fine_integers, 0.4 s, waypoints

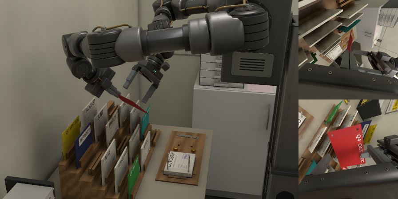R 451 -18 298, 41 54 -73, 44 58 68, 110. L 520 11 301, -43 -57 -70, -43 -55 72, 1. Base. Camera 101 1290 830, 21 -90 -38, -98 -22 0
45057,-1803,29837,8695,25821,10161,10974,51984,1101,30110,22366,-7593,-3154,73,0,0,0

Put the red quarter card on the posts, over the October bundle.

46118,22,27422,8582,25934,10119,10974,51884,840,30178,22250,-7423,-3163,11,0,0,-5
